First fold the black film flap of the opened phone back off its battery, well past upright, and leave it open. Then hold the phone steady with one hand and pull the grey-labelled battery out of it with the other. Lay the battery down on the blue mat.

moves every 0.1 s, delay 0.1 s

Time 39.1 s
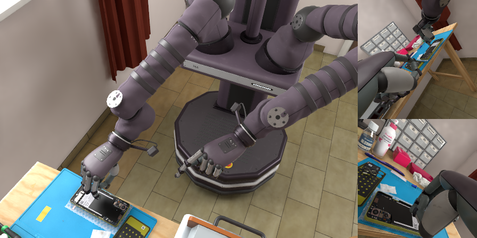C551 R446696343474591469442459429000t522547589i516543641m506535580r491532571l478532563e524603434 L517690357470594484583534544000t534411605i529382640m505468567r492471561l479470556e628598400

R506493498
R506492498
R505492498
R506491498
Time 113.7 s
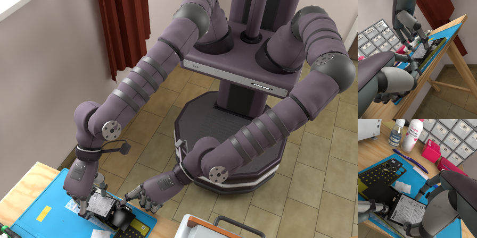C551 R445697338507599492461495408031t515509639i515574640m507537566r490536557l477535552e508617429 L477710342465592483582539542000t534411605i529382640m505468567r492471561l479470556e591624387

R499490500
hold
hold
hold
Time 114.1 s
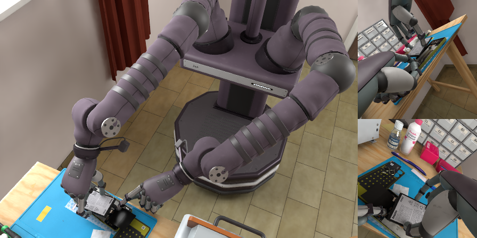C551 R444695338507599492461495408031t515509639i515574640m507537566r490536557l477535552e508616429 L477710342465592483582539542000t534411605i529382640m505468567r492471561l479470556e591624387

hold
R498499498
R495498494499501500500t502510499l500501499 L504514505
R489497488499502500500 L504513505
R483497482498504500500 L503512505i498523506
R478496477497505499500 L502511505
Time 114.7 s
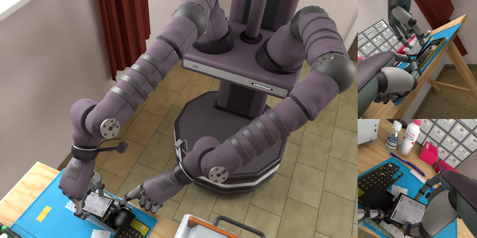C551 R442694335507599491460495408031t516509640i515574640m507537566r490536557l477536552e505620428 L477710342465592483582539542000t534411605i529383640m505468567r492471561l479470556e591624387

R474496474497505499500 L502510505
R476499474497505499500 L501509505i497522505
R478503477497505500500 L501508505
R485509483 L501508504
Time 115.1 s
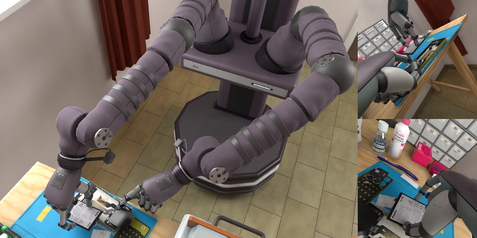C551 R435694327507599489455493411031t516509640i515574640m507537566r490536557l477536551e494633428 L476710342465592483582539542000t534411605i529385641m505468567r492471561l479470556e592625387

R491513489 L501507504i498518504
R496515494 L501506504i498517504
R498515497 L500506503i498516504
R499513499 L500505503i499514503
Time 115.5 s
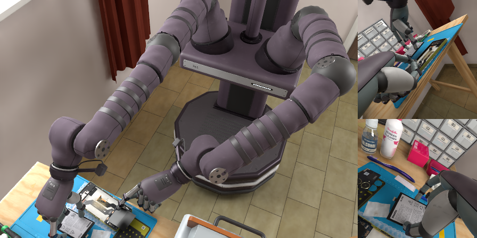C551 R431698323507599487453492412031t516509640i515574640m507537566r490536557l477536551e487643429 L475709342466593483582538542000t534411605i528388642m505468567r492471561l479470556e592626386

R499511500 L500505503
R500508501 L500504503i499512503
R500506501 L500504503
R500503502 L500504503i500508502
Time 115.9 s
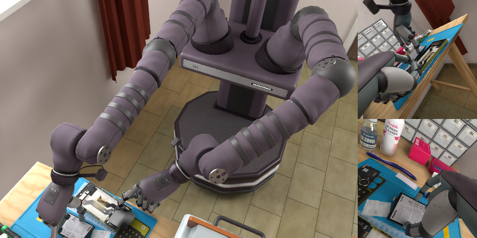C551 R431702322506599487453491412031t516509640i515574640m507537566r490536557l477536551e486646430 L475708342467593483583537543000t534411605i528391643m505468567r492471561l479470556e592627386

R500502502 Li500509502
R501501502 Li500507502
L501505503
Li500505502
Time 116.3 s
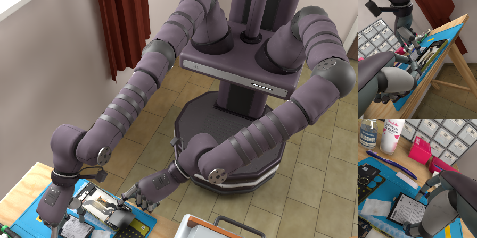C551 R431703322506599487453491412031t516509640i515574640m507537566r490536557l477536551e485647430 L475708342468593484583536543000t534411605i528391643m505468567r492471561l479470556e592627386

Li501504501
Li501504501
Li501503501
Rt500505500i500495500 Li501501500
